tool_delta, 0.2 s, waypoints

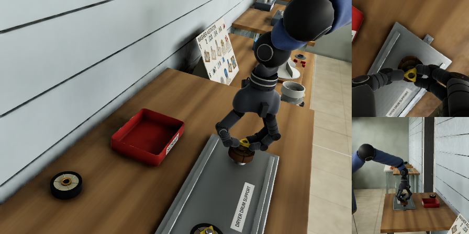R 235 475 630, 0 100 0, 99 0 13, 20, tips 0 -23 158, 15 19 159, -15 19 159. Camera 536, 7 54 84, 99 -13 0

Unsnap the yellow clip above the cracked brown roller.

R500500504500500500487t500499500i500501500m500501500
